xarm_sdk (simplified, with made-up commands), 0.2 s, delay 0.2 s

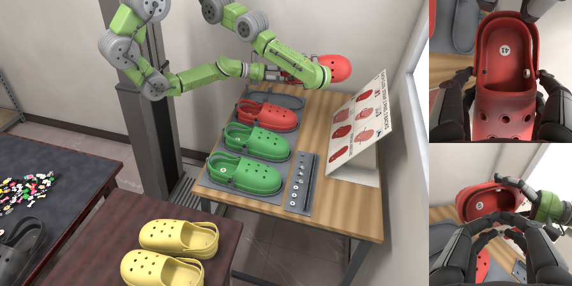R 465 130 256, 89 43 -19, 46 -75 48, 0, tips 18 -7 146, 18 6 146, -18 14 146, -18 -13 147. L 561 182 251, -15 90 -42, -25 38 89, 111, tips 18 73 146, 18 -54 151, -18 -46 152, -18 61 150. Base. Camera 615 -1040 898, -28 70 -66, 94 35 -3
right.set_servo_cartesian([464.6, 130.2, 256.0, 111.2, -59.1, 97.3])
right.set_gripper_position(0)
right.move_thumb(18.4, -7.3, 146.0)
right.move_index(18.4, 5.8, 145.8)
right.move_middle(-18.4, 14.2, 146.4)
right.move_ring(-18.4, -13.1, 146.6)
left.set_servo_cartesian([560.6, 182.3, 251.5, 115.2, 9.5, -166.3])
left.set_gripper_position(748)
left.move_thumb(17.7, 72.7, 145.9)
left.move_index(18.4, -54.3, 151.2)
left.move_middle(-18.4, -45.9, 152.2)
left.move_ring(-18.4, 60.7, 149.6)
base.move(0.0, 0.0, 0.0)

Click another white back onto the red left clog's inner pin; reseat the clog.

right.set_servo_cartesian([501.0, 157.4, 253.6, 110.1, -58.6, 99.0])
right.set_gripper_position(1)
right.move_thumb(18.4, -5.2, 144.3)
right.move_index(18.4, 2.7, 143.9)
right.move_middle(-18.4, 9.6, 145.1)
right.move_ring(-18.4, -8.4, 145.1)
left.set_servo_cartesian([560.7, 182.6, 251.6, 115.2, 9.5, -166.3])
left.set_gripper_position(644)
left.move_thumb(18.3, 21.6, 149.8)
left.move_index(17.4, 22.7, 127.2)
left.move_middle(-19.4, 21.2, 129.2)
left.move_ring(-19.4, -11.2, 134.6)
base.move(-0.1, 0.0, 0.0)
